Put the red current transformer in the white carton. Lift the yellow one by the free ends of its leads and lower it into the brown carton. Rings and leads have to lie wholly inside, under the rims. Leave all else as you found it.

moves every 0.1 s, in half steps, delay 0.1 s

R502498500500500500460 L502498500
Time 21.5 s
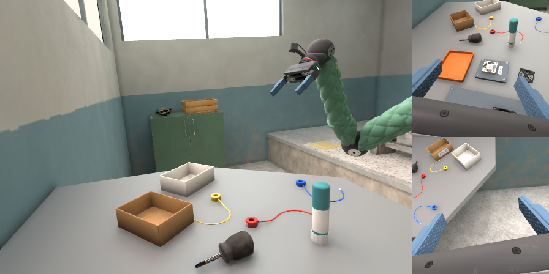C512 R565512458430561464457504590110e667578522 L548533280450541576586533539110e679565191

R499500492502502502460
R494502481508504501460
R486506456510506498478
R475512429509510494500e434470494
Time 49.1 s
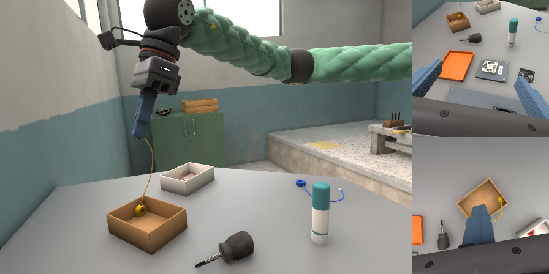C512 R470520354467593482452500588000e575490454 L548533280450541576586533539110e679565191

R550526473498502498500
R528544485498512498500
R504554497500524498500
R477564508500540500500
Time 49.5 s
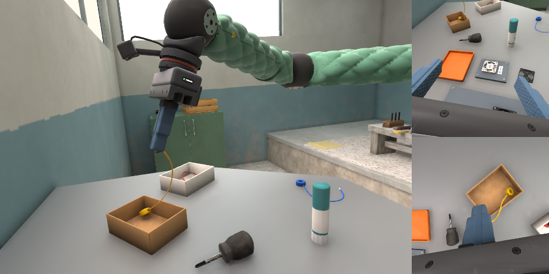C512 R478527349467593484457500590000e575493456 L548533280450541576586533539110e679565191

R456564516500554500500
R441564523500562500500
R435562522500564500500
R439562523500564502500
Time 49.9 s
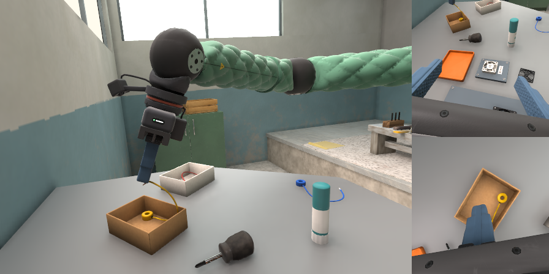C512 R468541352464593497493500600000e573498449 L548533280450541576586533539110e679565191

R449562521500560502500
R468558516500548502500
R486552511500532502500
R497538507500516502500
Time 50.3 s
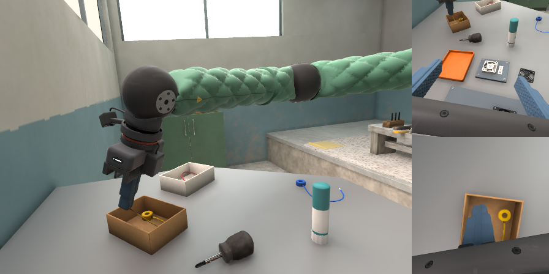C512 R458554355465593511531500595000e571502436 L548533280450541576586533539110e679565191

R501526504
R502510502500502500500
hold
hold
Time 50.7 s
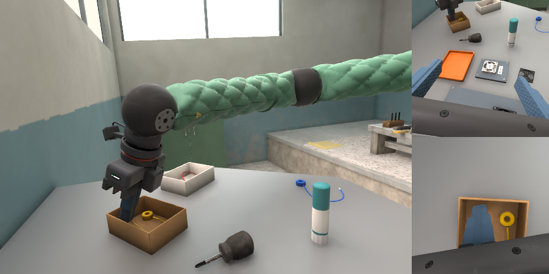C512 R458560355466593513536500593000e571505434 L548533280450541576586533539110e679565191

hold
hold
hold
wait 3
R503496504500500500513
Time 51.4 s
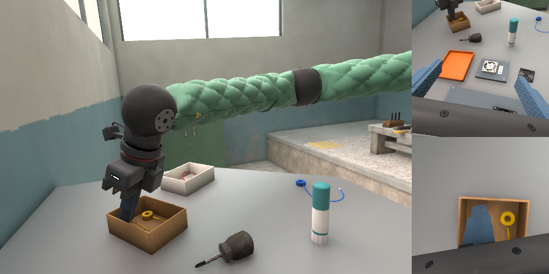C512 R458560355466593513536500593000e571505434 L548533280450541576586533539110e679565191

hold
hold
hold
R502490502
